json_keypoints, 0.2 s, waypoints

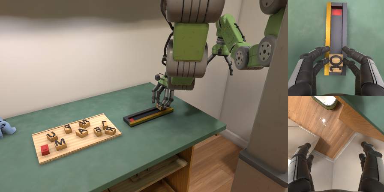R 433 -406 170, 0 1 -100, 82 57 0, 126, tips 18 -74 147, 18 74 147, -18 74 147, -18 -74 147. L 469 -28 56, 0 43 -90, 100 0 0, 31, tips 18 24 147, 18 -23 147, -18 -25 147, -18 26 147. Base. Camera -263 550 552, 75 -50 -44, -55 -83 0
{"right": {"points": [432.9, -406.2, 290.3, 373.0, -447.3, 170.0, 492.9, -363.8, 170.5], "thumb": [18.4, -73.8, 146.7], "index": [18.4, 73.7, 146.7], "middle": [-18.4, 73.7, 146.7], "ring": [-18.4, -73.7, 146.7]}, "left": {"points": [468.5, -79.2, 164.9, 494.1, -27.9, 56.4, 443.0, -28.1, 56.3], "thumb": [18.4, 23.6, 146.8], "index": [18.4, -23.4, 146.7], "middle": [-18.4, -25.3, 147.1], "ring": [-18.4, 25.8, 147.0]}, "base": [0.0, 0.0, 0.000]}

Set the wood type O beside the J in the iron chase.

{"right": {"points": [433.1, -406.1, 290.0, 373.2, -447.2, 169.8, 493.1, -363.8, 170.2]}, "left": {"points": [468.7, -80.9, 152.4, 494.2, -30.0, 43.7, 442.9, -30.5, 43.5], "thumb": [18.4, 23.9, 147.1], "index": [18.4, -23.7, 146.8], "middle": [-18.4, -10.4, 143.2], "ring": [-18.4, 11.7, 143.7]}, "base": [-0.3, -0.2, 0.000]}
